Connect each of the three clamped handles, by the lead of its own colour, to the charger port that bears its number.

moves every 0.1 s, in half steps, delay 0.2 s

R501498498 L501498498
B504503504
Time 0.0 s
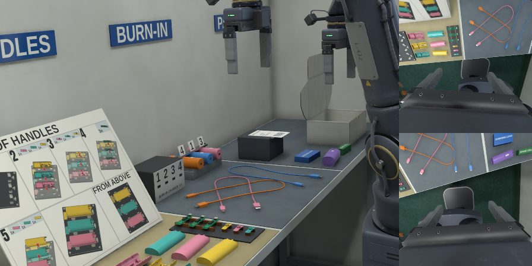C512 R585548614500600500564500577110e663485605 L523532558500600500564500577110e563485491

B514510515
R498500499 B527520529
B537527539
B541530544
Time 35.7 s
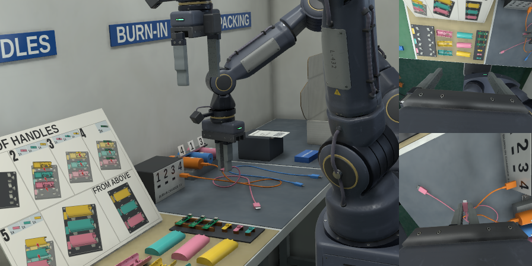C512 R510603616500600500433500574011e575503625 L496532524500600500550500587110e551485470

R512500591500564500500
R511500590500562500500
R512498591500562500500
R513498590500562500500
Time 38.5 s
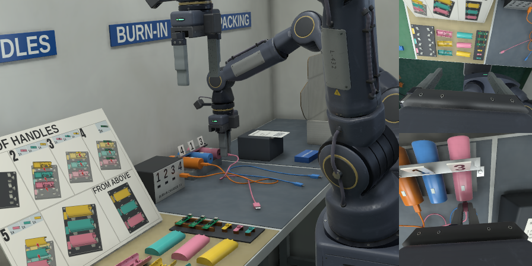C512 R512609676501600500549500587011e573518640 L496532524500600500550500587110e551486470

R486498507
R485498509
R482498510
R478500512
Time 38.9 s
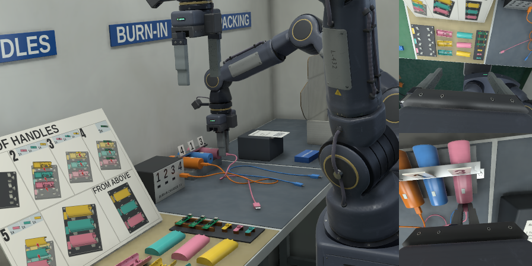C512 R511609677502600499550500587011e571520640 L497532524500600500550500587110e551486470

R479498510
R500500500500500500500
hold
hold
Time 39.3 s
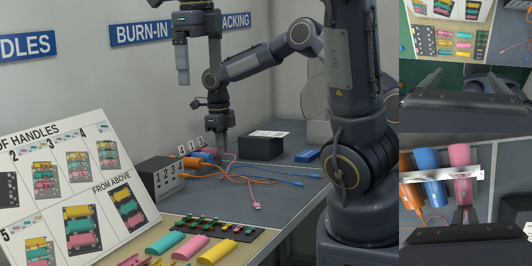C512 R510609677504600498549500587011e570522640 L497532524500600500550500587110e551486470

hold
hold
hold
R500500500
R501500498
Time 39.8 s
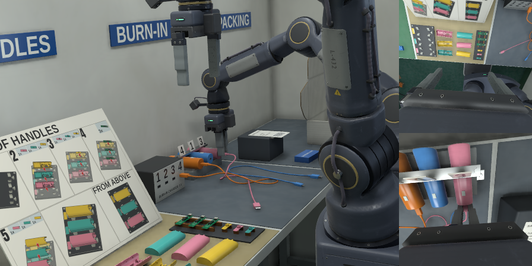C512 R510609677504600498549500587011e570521640 L496532524500600500550500587110e551486470

hold
hold
R504500498
hold
R505500496
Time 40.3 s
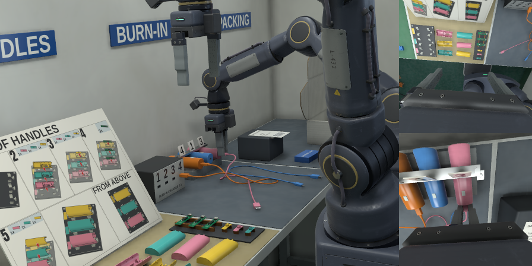C512 R510609677503600498550500587011e570521640 L496532524500600500550500587110e551486470

hold
hold
R504500498498500499510
R502500497498500499508
hold
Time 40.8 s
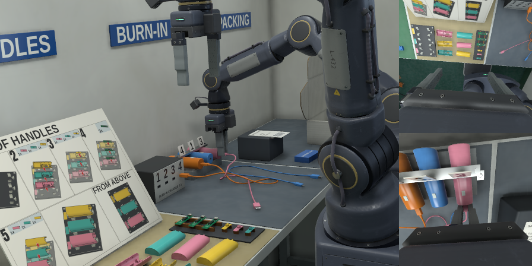C512 R510609677503600499550500587011e571520640 L496532524500600500550500587110e551486470

R501498498
R504486498
R505472496500498500515
R508458477500488500500
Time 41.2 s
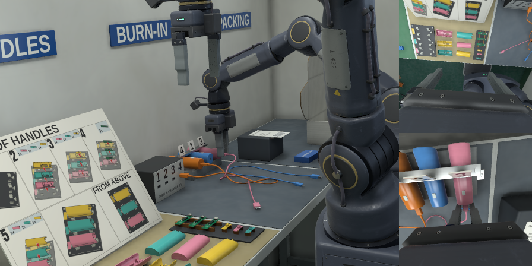C512 R510609677503600498550500587019e571521640 L496532524500600500550500587110e551486470

R512452455502476501500
R515468433502458501500
R517488415500442500500
R518500409500436500500
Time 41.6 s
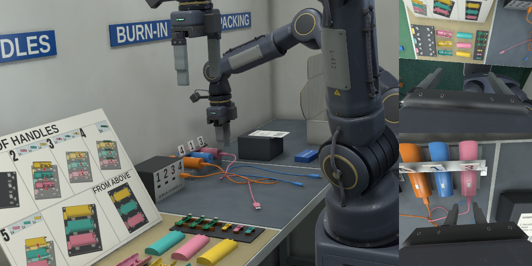C512 R512601672503600499542500591034e574514637 L496532524500600500550500587110e551486470

R516502410500436500500
R517502408500434500500
R515502407499434502500
R517502408497434501500
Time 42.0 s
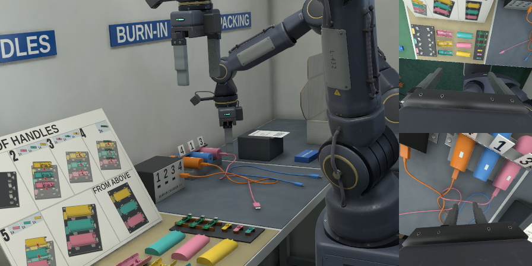C512 R515600653503600501496499600034e580506632 L496532524500600500550500587110e551486470

R516502410498436499500
R517502408500436500500
R516502405499434502500
R517502408497434501500
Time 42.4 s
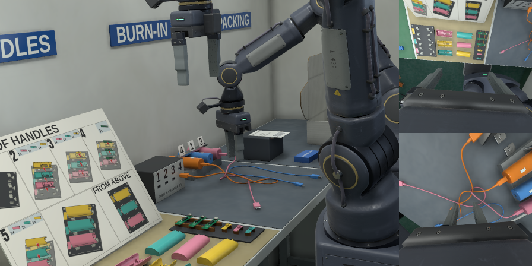C512 R518601633502600501449500586034e583501629 L496532524500600500550500587110e551486470

R517504408497436501500
R516504410499436502500
R516506410500436500500
R518512414498440499500
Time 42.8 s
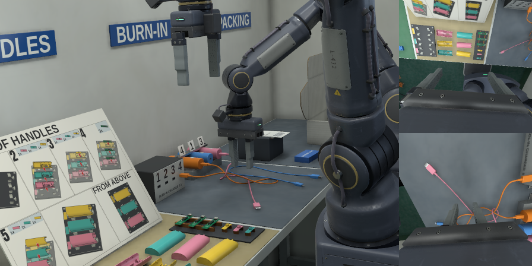C512 R521602613501600501414500551034e584499626 L496532524500600500550500587110e551486470

R514516423498446499500
R512520434498460499500
R512522441500474500500
R509516460499488502500
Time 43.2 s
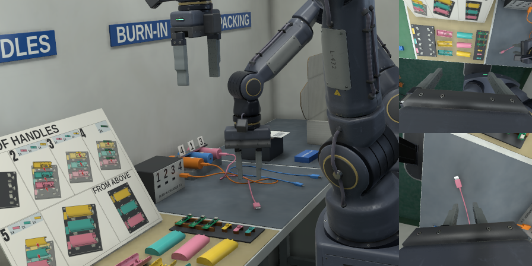C512 R524604595500600501400500508034e580499623 L496532524500600500550500587110e551486470

R504508479499496502500
R504504491
R503502495
hold
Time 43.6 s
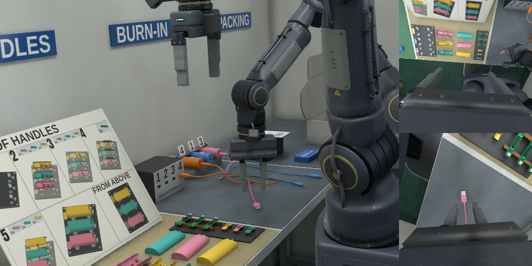C512 R525608585500600501400500495034e575500620 L496532524500600500550500587110e551486470

hold
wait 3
R503506499500500500494
R504514498e490510508
R506524499498500499500e485514509
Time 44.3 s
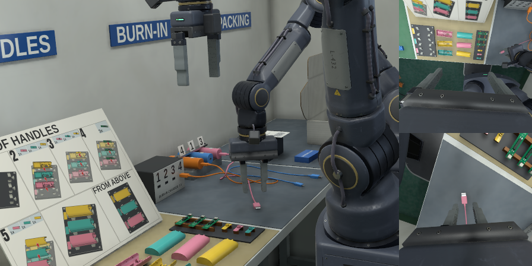C512 R525609585500600501400500495034e575500620 L496532524500600500550500587110e551486470

R506532499
R506532499
R504528498
R503520499
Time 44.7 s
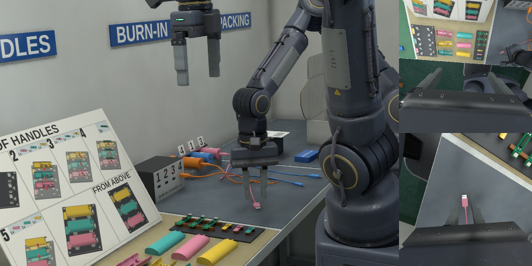C512 R526613585501600500400501495028e571503621 L496532524500600500550500587110e551485470

R503512499
hold
hold
R502498501499500502472
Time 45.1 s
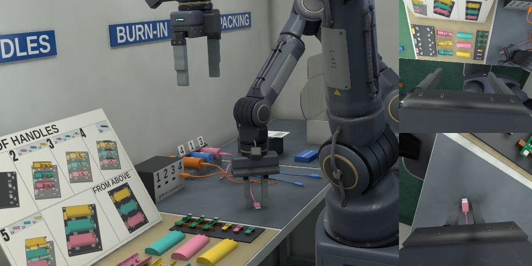C512 R526618584501600500400501495028e568505620 L496532524500600500550500587110e551485470

hold
hold
hold
hold
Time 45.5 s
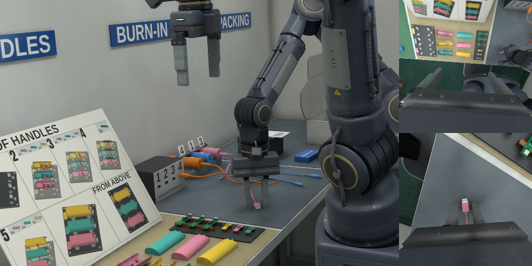C512 R526619584500600500400500495028e569505621 L496532524500600500550500587110e551485470

hold
hold
hold
R499490502
R495480504500502500500
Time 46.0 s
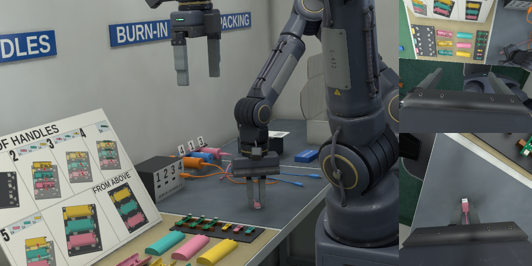C512 R526619584500600500400500495015e569505621 L496532524500600500550500587110e551485470

R490470508500512500500
R485464512500524500500
R477464516500538500500
R474470519500550500500
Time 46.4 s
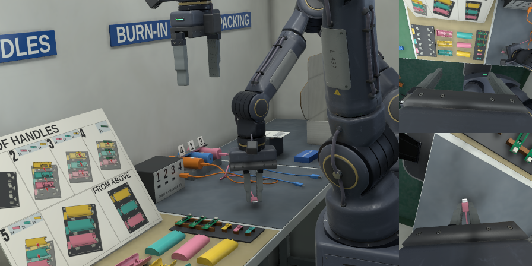C512 R524614586500600500400500501015e571503621 L496532524500600500550500587110e551485470

R466478523500560500500
R461486527500564500500
R459492530500566500500
R459496530502566501500
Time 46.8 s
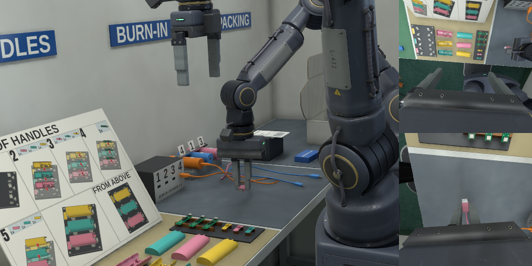C512 R518608590500600499408500540015e573501620 L496532524500600500550500587110e551485470

R459500530502566501500
R459500530500566500500
R459500530500564500500
R458498532502566501500
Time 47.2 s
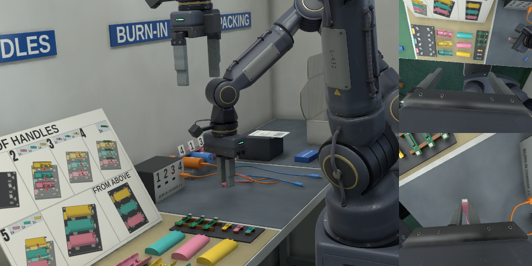C512 R509608596500600500434500576015e569503617 L496532524500600500550500587110e551485470

R459498530502564501500
R459498530500566500500
R459500530499566502500
R459500530501566503500
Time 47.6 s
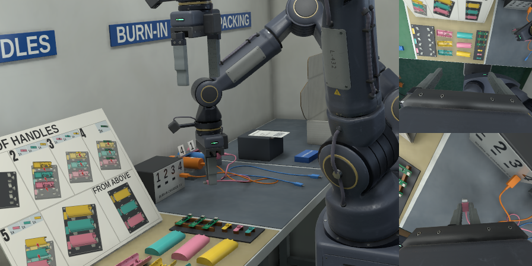C512 R499608604500600500484500599015e564505615 L496532524500600500550500587110e551485470

R463500528502560501500
R461500527500556500500
R463502524500544500500
R466504523500530500500
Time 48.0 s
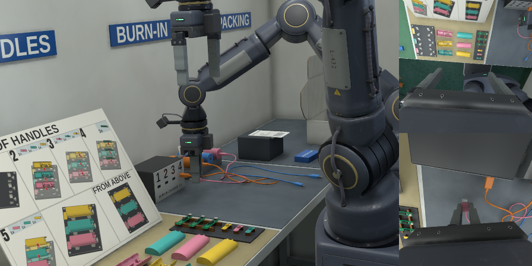C512 R490608611500600500532500595015e558509612 L496532524500600500550500587110e551485470

R474504519500516500500
R484504514
R493500507
R498500503
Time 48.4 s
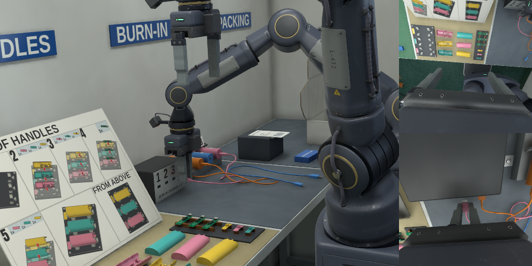C512 R483609615501600500550500587015e553515612 L496532524500600500550500587110e551485470

hold
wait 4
R500498500
R498498503
R497498505
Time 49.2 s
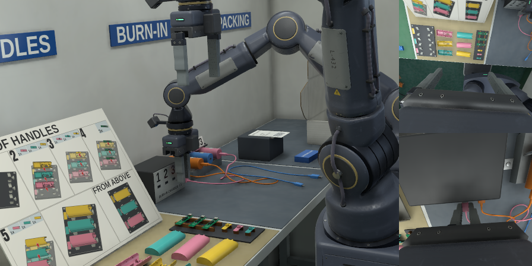C512 R482609616500600500549500587015e552516612 L496532524500600500550500587110e551485470

R497498508499500502500
R496498507
R494498506
R492498505
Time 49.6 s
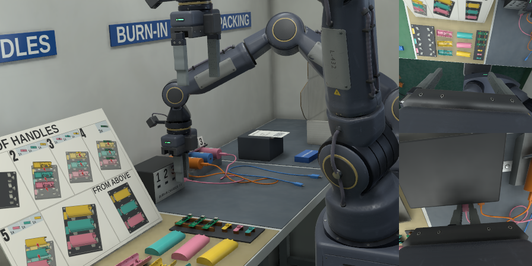C512 R481609617500600500549500587015e552517612 L496532524500600500550500587110e551485470

R492500505
R490498505502500501500
R488498507
R487498508
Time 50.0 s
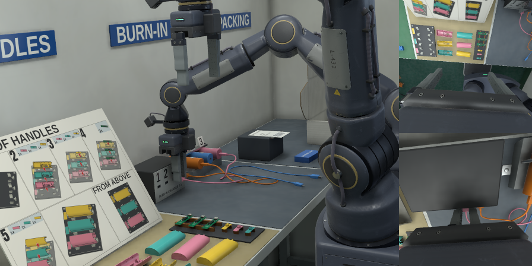C512 R479609618500600499549501587015e551519612 L496532524500600500550500587110e551485470

R485500509
R485500509
R483500511
R480500513
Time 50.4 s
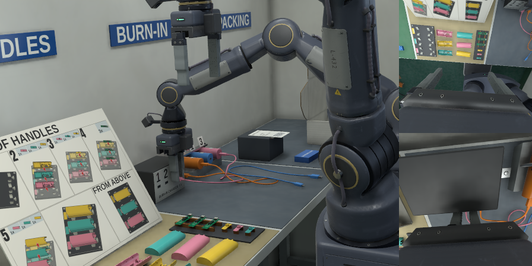C512 R478609619501600500549500587015e549521612 L496532524500600500550500587110e551485470

R499500502500500500500
R499500502502500504500
hold
hold
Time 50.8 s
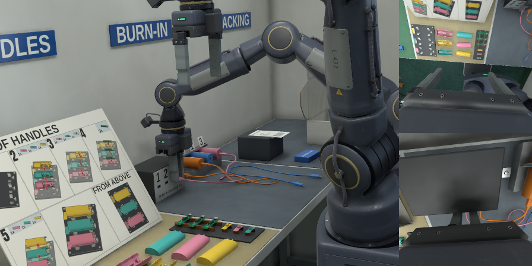C512 R478609619503600499549500587015e548522612 L497532524500600500550500587110e551485470

hold
hold
R499500502500500504500
R499500502501500506500
R502500501
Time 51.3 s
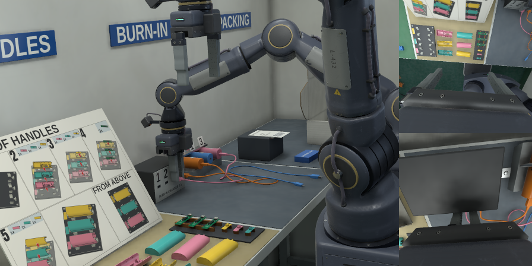C512 R478609619502600500549499587015e549521612 L496532524500600500550500587110e551485470

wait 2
R503498499
hold
R506498499
hold
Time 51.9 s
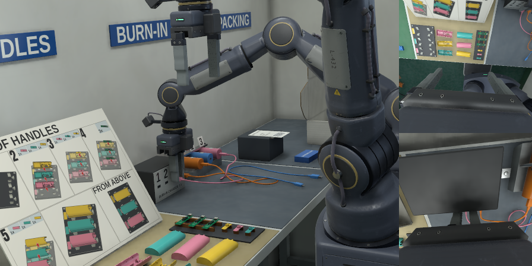C512 R478609619500600500549500587015e550519612 L496532524500600500550500587110e551485470

hold
R503498499498500499510
R503498499498500499508
hold
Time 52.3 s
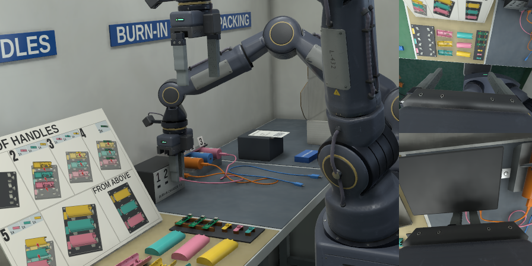C512 R478609619499600500549500587015e550519612 L496532524500600500550500587110e551486470

R502496501
R503486499
R507472500500498500511
R523456501500486500500
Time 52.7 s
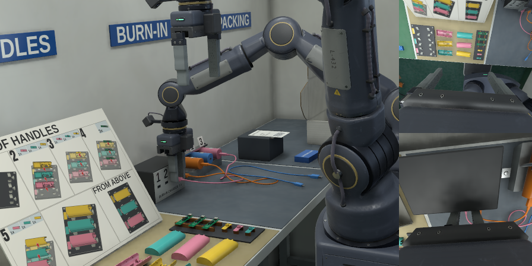C512 R478609619500600500549501587022e550519612 L496532524500600500550500587110e551485470

R542450506500470500500
R557468511500452500500
R565490514500438500500
R568500516500432500500
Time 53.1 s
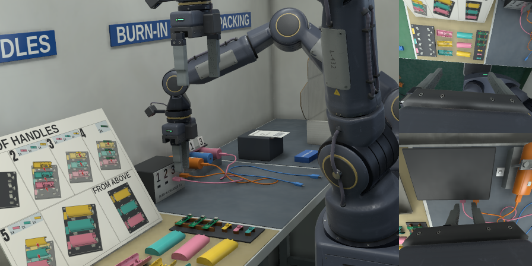C512 R481602619500600500542500591028e555513614 L496532524500600500550500587110e551485470

R570500514500430500500
R570502514500432500500
R570502514501432498500
R570502517501432498500
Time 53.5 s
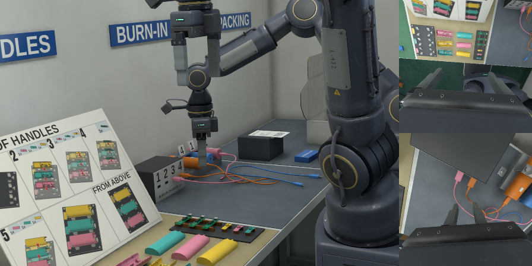C512 R495600622499600500497500600033e567506620 L496532524500600500550500587110e551485470

R568502516500432500500
R570502514498430499500
R570500514501432498500
R567500515500432500500
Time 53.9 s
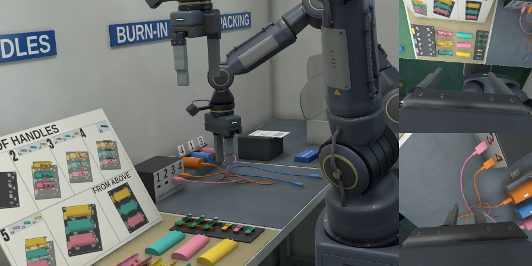C512 R509601625500600500448500586033e579501626 L496532524500600500550500587110e551485470

R567502515500432500500
R567502515500432500500
R570500514501432498500
R568500516501432498500
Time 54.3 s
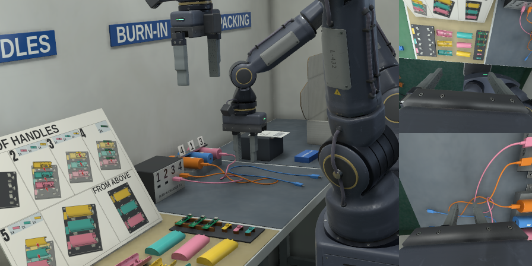C512 R524601628500600500412500548033e591498629 L496532524500600500550500587110e551485470

R567502515500432500500
R568502513500432500500
R568502513500434500500
R568504516500432500500
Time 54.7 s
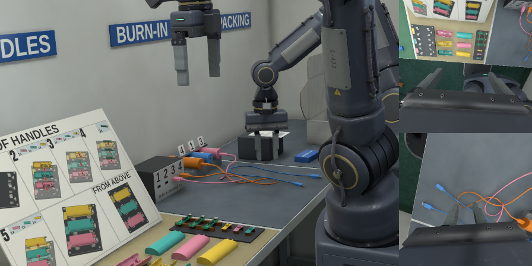C512 R541602632500600501400500492033e603495630 L496532524500600500550500587110e551485470

R567508515500432500500
R563510513500434500500
R559514512500440500500
R557518511500452500500
